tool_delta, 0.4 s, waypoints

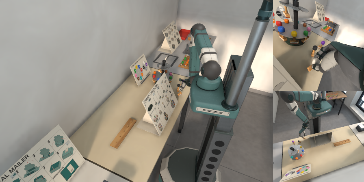R 396 1043 1398, -34 93 13, 36 0 93, 20, tips 16 28 125, 24 64 125, 6 64 125. Base. Camera 1139, 0 61 79, 100 -1 0

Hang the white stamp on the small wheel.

R585604414500500501485t501511497i499495498m500494498 B500500500
